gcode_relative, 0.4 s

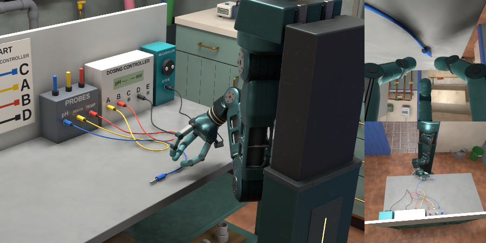R 323 55 56, 6 77 -63, -84 38 39, 30, tips 0 -24 153, 20 12 153, -20 12 153. Base. Camera -918 1075 849, 71 -59 -39, -62 -78 4

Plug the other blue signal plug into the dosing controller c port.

G91 G1 X1.4 Y32.4 Z-5.1 A-2.3 B-0.1 C9.7 S31.0
